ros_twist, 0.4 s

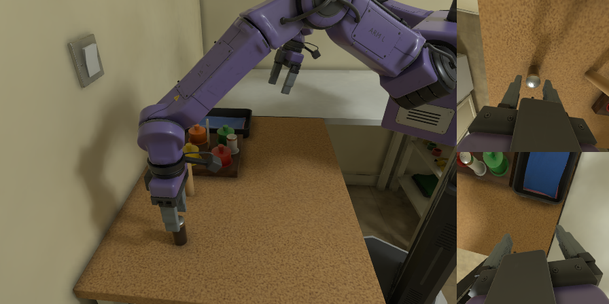R 494 58 164, 17 26 -95, 84 -55 0, 92. L 383 662 81, 0 0 -100, 53 -85 0, 46. Base. Camera 8 932 532, 54 -64 -55, -78 -63 -3

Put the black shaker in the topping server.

right_twist: {linear: {x: 0.000, y: 0.000, z: 0.000}, angular: {x: 0.00, y: 0.00, z: 0.00}}
right_gripper: {position: 0.092}
left_twist: {linear: {x: 0.000, y: -0.003, z: -0.031}, angular: {x: 0.00, y: 0.00, z: 0.00}}
left_gripper: {position: 0.046}
cmd_vel: {linear: {x: 0.000, y: 0.000}, angular: {z: 0.000}}
